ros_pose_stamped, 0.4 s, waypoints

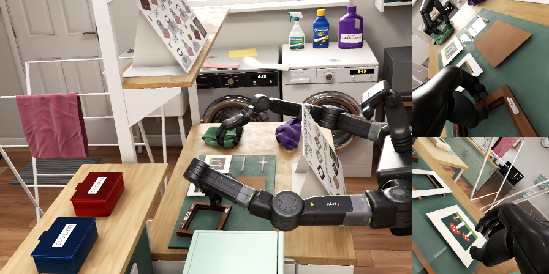R 771 -112 82, 25 21 -95, 71 62 32, 28, tips 15 25 124, 21 69 125, 4 69 125, -12 69 122, -27 71 109. L 684 228 30, 1 -4 -100, -13 99 -4, 11, tips 15 -31 123, 24 -57 125, 6 -58 125, -10 -40 59, -21 -40 54. Base. Camera 52 1511 975, 41 -81 -43, -91 -41 -9
right_pose: {position: {x: 0.7710, y: -0.1117, z: 0.0821}, orientation: {x: 0.409, y: 0.898, z: 0.148, w: 0.069}}
right_gripper: {position: 0.0284}
right_thumb: {thumb_x: 0.0145, thumb_y: 0.0253, thumb_z: 0.1244}
right_index: {index_x: 0.0207, index_y: 0.0688, index_z: 0.1253}
right_middle: {middle_x: 0.0042, middle_y: 0.0687, middle_z: 0.1253}
right_ring: {ring_x: -0.0124, ring_y: 0.0694, ring_z: 0.1217}
right_little: {little_x: -0.0274, little_y: 0.0713, little_z: 0.1095}
left_pose: {position: {x: 0.6837, y: 0.2280, z: 0.0301}, orientation: {x: -0.067, y: 0.998, z: -0.019, w: 0.005}}
left_gripper: {position: 0.0113}
left_thumb: {thumb_x: 0.0152, thumb_y: -0.0312, thumb_z: 0.1233}
left_index: {index_x: 0.0240, index_y: -0.0574, index_z: 0.1249}
left_middle: {middle_x: 0.0062, middle_y: -0.0577, middle_z: 0.1246}
left_ring: {ring_x: -0.0098, ring_y: -0.0397, ring_z: 0.0594}
left_little: {little_x: -0.0213, little_y: -0.0398, little_z: 0.0540}
base: {forward: 0.0000, left: 0.0000, turn_left: 0.000}

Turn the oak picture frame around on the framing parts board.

right_pose: {position: {x: 0.7710, y: -0.1115, z: 0.0823}, orientation: {x: 0.409, y: 0.898, z: 0.148, w: 0.069}}
right_gripper: {position: 0.0285}
right_index: {index_x: 0.0207, index_y: 0.0682, index_z: 0.1253}
right_middle: {middle_x: 0.0042, middle_y: 0.0683, middle_z: 0.1252}
right_ring: {ring_x: -0.0124, ring_y: 0.0689, ring_z: 0.1217}
right_little: {little_x: -0.0274, little_y: 0.0706, little_z: 0.1095}
left_pose: {position: {x: 0.7013, y: 0.2320, z: 0.0298}, orientation: {x: -0.176, y: 0.984, z: -0.022, w: 0.003}}
left_gripper: {position: 0.0000}
left_thumb: {thumb_x: 0.0159, thumb_y: -0.0415, thumb_z: 0.1202}
left_index: {index_x: 0.0227, index_y: -0.0510, index_z: 0.1228}
left_middle: {middle_x: 0.0059, middle_y: -0.0524, middle_z: 0.1224}
left_ring: {ring_x: -0.0098, ring_y: -0.0408, ring_z: 0.0571}
left_little: {little_x: -0.0216, little_y: -0.0416, little_z: 0.0508}
base: {forward: 0.0002, left: -0.0001, turn_left: 0.000}
